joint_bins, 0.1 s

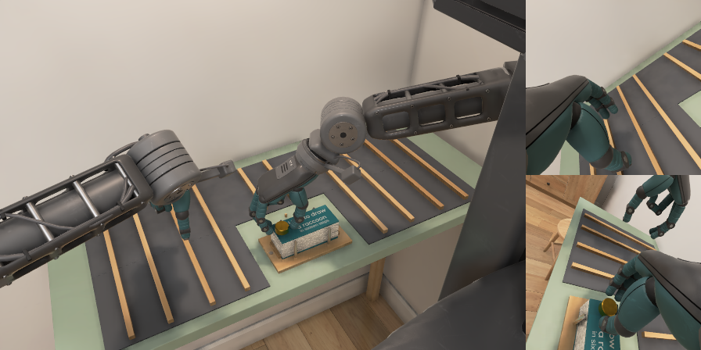R joints 93 30 -105 97 100 -40 -15, 509 23 893, 1 0 -100, 23 97 0, 31, tips 16 24 124, 24 69 125, 6 70 126, -10 40 66. L joints 89 56 -93 121 50 -76 77, 536 198 947, 2 1 -100, -99 -12 -3, 61, tips 15 -9 124, 24 -85 125, 6 -85 125, -10 -40 66. Torso joints 370. Base. Camera -22 193 1469, 75 -20 -63, -31 -95 -6

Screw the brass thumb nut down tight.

110 122 150 112 136 101 85 83 127 128 128 128 128 128 128 128 128 128 128 128 127 128 127 128 126 129 129 162 128 128 128 128 128 128 128 128 128 128 128 128 131 128 128 128
